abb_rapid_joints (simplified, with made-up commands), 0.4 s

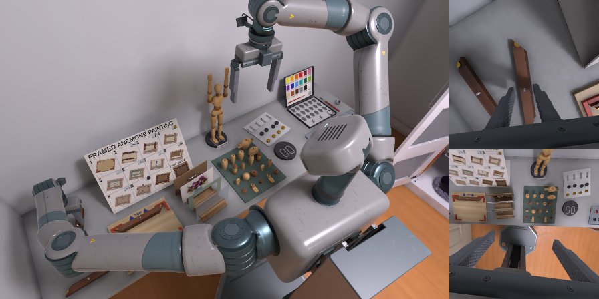R joints 138 18 -93 94 -43 99 -102, 442 -21 600, 0 0 -100, 0 -100 0, 128. L joints 69 64 -85 57 90 -73 -19, 590 685 40, 0 0 -100, -20 -98 0, 41. Torso joints 691. Base. Camera -119 407 1132, 55 -34 -76, -47 -88 5
T_ROB_R: MoveAbsJ [138.2,18.2,-92.6,94.0,-43.2,98.7,-101.5], v10, fine, tool0;
T_ROB_R: g_MoveTo 128.0;
T_ROB_L: MoveAbsJ [68.9,64.2,-85.5,57.4,90.0,-73.0,-18.8], v10, fine, tool0;
T_ROB_L: g_MoveTo 41.0;
Set_torso [691.1];
Set_base [0.0,0.0,0.0];

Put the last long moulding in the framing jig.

T_ROB_R: MoveAbsJ [138.1,18.2,-92.7,94.3,-43.3,98.4,-101.4], v10, fine, tool0;
T_ROB_L: MoveAbsJ [67.8,63.6,-87.4,56.8,91.1,-69.6,-18.8], v50, fine, tool0;
Set_torso [693.0];
